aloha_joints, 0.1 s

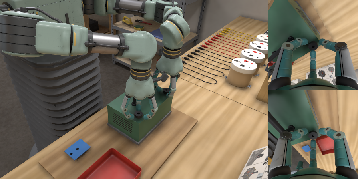R joints 105 11 -112 78 -97 89 -93, 555 -34 142, 0 0 -100, 62 -79 0, 37, tips 0 -27 147, 24 13 146, -22 13 146. L joints 88 27 -82 86 -133 119 101, 554 138 141, 0 0 -100, 13 99 0, 37, tips 0 27 146, 23 -13 147, -23 -14 147. Torso joints 332. Base. Camera 869 -458 632, -50 63 -60, 77 63 2
[1.538, 0.474, -1.439, 1.504, -2.321, 2.080, 1.763, 0.26, 0.000, 0.027, 0.146, 0.023, -0.013, 0.147, -0.023, -0.014, 0.147, 1.839, 0.195, -1.954, 1.364, -1.700, 1.561, -1.623, 0.26, 0.000, -0.027, 0.147, 0.024, 0.013, 0.146, -0.022, 0.013, 0.146, 0.332, 0.000, 0.000, 0.000]

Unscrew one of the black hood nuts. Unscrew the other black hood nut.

[1.592, 0.479, -1.530, 1.508, -2.214, 1.982, 1.205, 0.27, 0.000, 0.028, 0.146, 0.023, -0.013, 0.147, -0.023, -0.014, 0.147, 1.828, 0.195, -1.936, 1.357, -1.723, 1.582, -1.010, 0.27, 0.000, -0.027, 0.146, 0.024, 0.013, 0.147, -0.023, 0.013, 0.146, 0.332, 0.000, 0.000, 0.000]
